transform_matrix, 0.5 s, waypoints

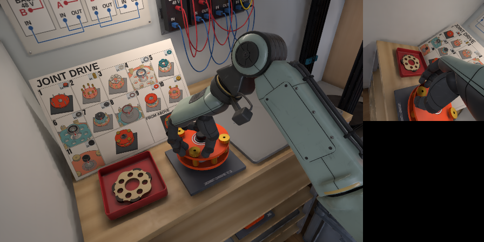R 497 94 115, 0 1 -100, 74 68 0, 35, tips 21 30 148, 30 84 150, 8 84 149, -13 48 80. Base. Camera 155 265 504, 72 -31 -62, -48 -87 -11
matrix: -0.676 0.737 0.001 0.497 0.737 0.676 0.005 0.094 0.003 0.005 -1.000 0.115; gripper: 0.035; thumb: 0.021 0.030 0.148; index: 0.030 0.084 0.150; middle: 0.008 0.084 0.149; ring: -0.013 0.048 0.080
base: 0.000 0.000 0.000

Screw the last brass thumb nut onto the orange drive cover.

matrix: -0.675 0.738 0.000 0.499 0.738 0.675 0.006 0.093 0.004 0.004 -1.000 0.115; thumb: 0.020 0.029 0.148; index: 0.031 0.083 0.149
base: 0.000 0.000 -0.001
